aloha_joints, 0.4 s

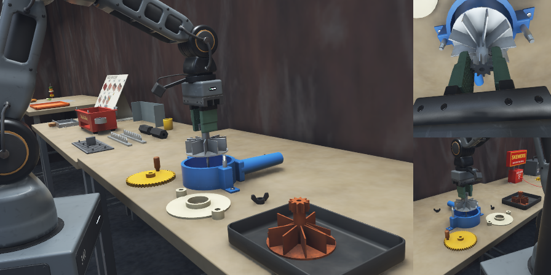R joints -22 12 107 0 61 -2, 443 152 134, 0 0 -100, -40 91 0, 28. Torso joints 412. Base. Camera 353 -709 279, 10 98 -20, 99 -12 -8
[-0.378, 0.209, 1.872, 0.000, 1.059, -0.037, 0.29, 0.412, 0.000, 0.000, 0.000]

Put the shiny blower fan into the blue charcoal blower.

[-0.378, 0.244, 1.909, 0.000, 0.987, -0.038, 0.00, 0.412, 0.000, 0.000, 0.000]
